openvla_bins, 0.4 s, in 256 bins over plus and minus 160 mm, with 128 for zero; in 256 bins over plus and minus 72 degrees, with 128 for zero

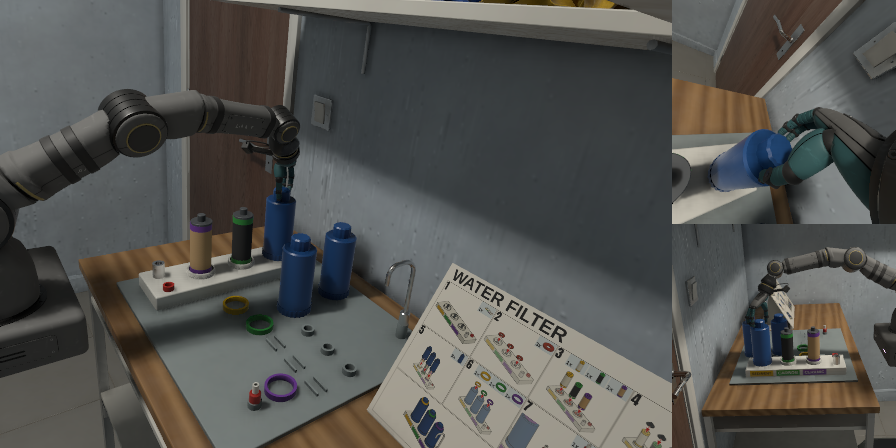R -133 -81 1133, -12 91 39, 17 -37 92, 52, tips 13 7 105, 21 71 106, 5 72 106. Base. Camera 608, 12 -91 -39

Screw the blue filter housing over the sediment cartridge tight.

128 128 128 130 116 123 165 128 128 128 128 128 128 128 128 128 128 128 128
